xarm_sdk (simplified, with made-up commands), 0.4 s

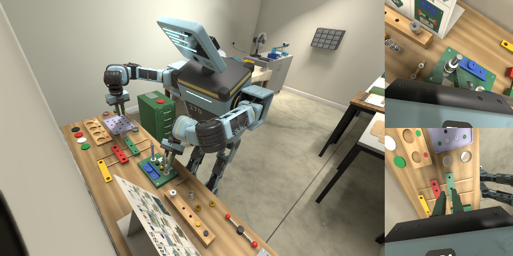R 416 -342 221, -1 -1 -100, -99 10 1, 15. L 414 38 87, 63 16 -76, 25 -97 -1, 22. Base. Camera 804 539 761, -62 -54 -58, -68 73 5
right.set_servo_cartesian([415.9, -341.8, 220.6, 179.4, -0.9, -95.9])
right.set_gripper_position(116)
left.set_servo_cartesian([413.8, 38.2, 86.7, -179.6, -40.7, 13.9])
left.set_gripper_position(173)
base.move(0.0, 0.0, 0.0)

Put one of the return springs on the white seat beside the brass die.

right.set_servo_cartesian([415.7, -341.7, 221.0, 179.5, -0.9, -95.9])
left.set_servo_cartesian([414.4, 38.6, 59.8, -179.8, -40.7, 14.0])
left.set_gripper_position(289)
base.move(-0.1, 0.0, 0.0)
